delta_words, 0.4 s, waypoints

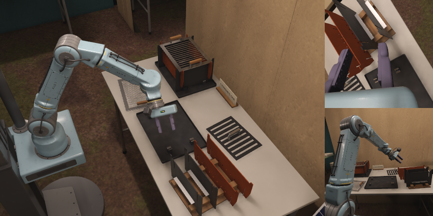R -28 1023 879, 21 71 -68, -97 25 -4, 43. Base. Camera 1300, -2 72 70, 100 2 0

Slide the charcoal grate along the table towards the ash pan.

R right 95 down 26 away 46 ccw 25 tipleft 4
